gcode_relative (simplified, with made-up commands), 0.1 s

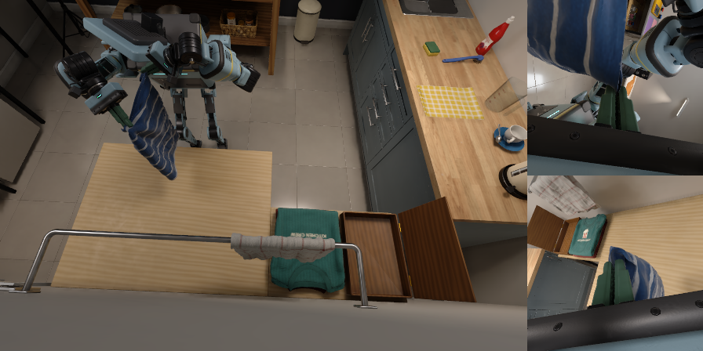R 668 -4 460, 63 53 -56, 35 -84 -41, 2. L 459 33 491, -8 -87 -49, -5 -49 87, 3. Base. Camera 1165 402 1131, -41 5 -91, 3 100 4

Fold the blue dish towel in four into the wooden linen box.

T1 G91 G1 X0.0 Y0.0 Z0.0 A0.0 B0.0 C0.0 S0.0
T2 G91 G1 X0.0 Y0.0 Z0.0 A0.0 B0.0 C0.0 S0.0
M100 (base) 1.2 2.4 0.0
